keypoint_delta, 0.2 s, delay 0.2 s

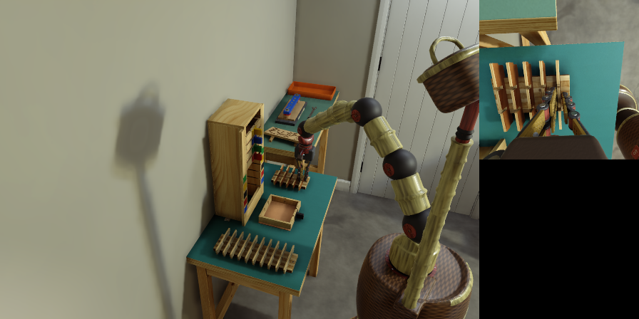R 285 1225 1622, 0 100 0, 93 -1 -37, 11. Base. Camera 1268, -2 56 82, 100 3 0

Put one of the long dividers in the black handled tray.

R500500500509501496490501504 B500500500
